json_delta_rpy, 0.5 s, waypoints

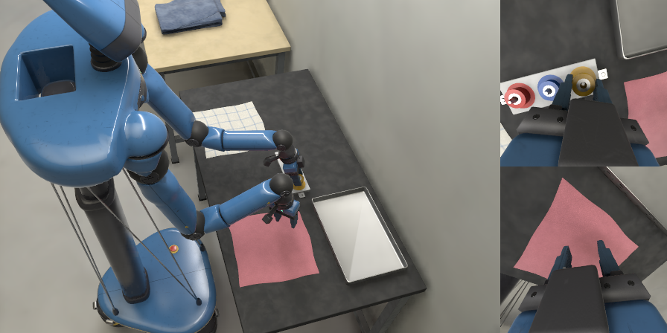R 500 -225 100, 15 -1 -99, 70 -71 11, 51. L 618 -26 54, 32 -13 -94, -41 -91 -1, 41. Base. Camera 123 -1029 1508, 18 60 -78, 96 -26 2

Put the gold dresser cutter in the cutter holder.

{"right": {"position": {"x": -0.1, "y": -0.1, "z": 0.0}}, "left": {"position": {"x": -0.7, "y": -0.1, "z": -22.4}, "grip": 0.59}, "base": {"forward": -0.2, "left": 0.1, "turn_left": 0.0}}
